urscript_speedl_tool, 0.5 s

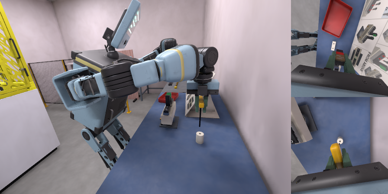R 204 262 491, -1 100 0, 95 1 -33, 17. L 161 210 905, 0 100 0, 95 0 -32, 24. Base. Camera 430, -4 35 94, 99 10 0

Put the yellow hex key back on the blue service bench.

speedl(in_tool([-0.001, 0.004, 0.028, -0.01, 0.00, -0.01]), a=5) # right
rq_move(255) # right
speedl(in_tool([0.000, 0.000, 0.000, 0.00, 0.00, 0.00]), a=5) # left
rq_move(255) # left
set_base([0.000, 0.000, 0.000])
